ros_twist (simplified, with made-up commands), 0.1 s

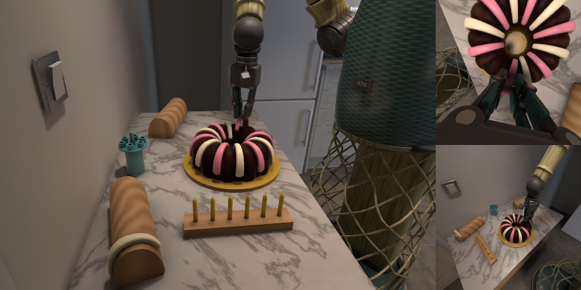R 522 -166 144, 1 -1 -100, 61 -79 1, 18. Base. Camera 1012 527 462, -45 -77 -46, -87 49 2

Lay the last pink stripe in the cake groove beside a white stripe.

twist: {linear: {x: 0.012, y: 0.002, z: -0.060}, angular: {x: 0.00, y: 0.00, z: 0.00}}
gripper: {position: 0.014}
cmd_vel: {linear: {x: 0.000, y: 0.000}, angular: {z: 0.00}}
